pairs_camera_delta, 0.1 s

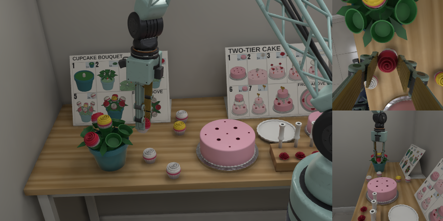R -79 31 1372, -5 87 48, 32 -44 84, 44. Base. Camera 930, -7 -85 -53

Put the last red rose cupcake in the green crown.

position x=-35 y=-12 z=-8 rotation rx=+0.0 ry=-5.3 rz=+3.5 grip=-1 | base forward=+0 left=+0 turn_left=+0.0
